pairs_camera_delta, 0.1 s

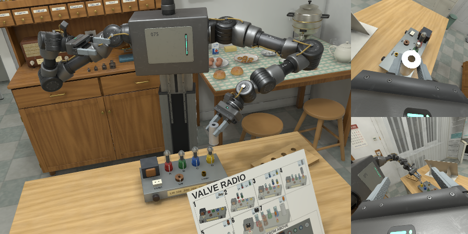R -297 -278 1223, 96 14 -23, -27 55 -79, 110. L 148 55 1239, -66 75 -3, -52 -42 74, 38. Base. Camera 912, -7 -85 -53

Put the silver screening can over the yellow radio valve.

R: position x=+0 y=+0 z=+0 | L: position x=-2 y=+1 z=-1 rotation rx=+0.0 ry=+0.1 rz=+0.0 grip=-6 | base forward=+0 left=+0 turn_left=+0.0
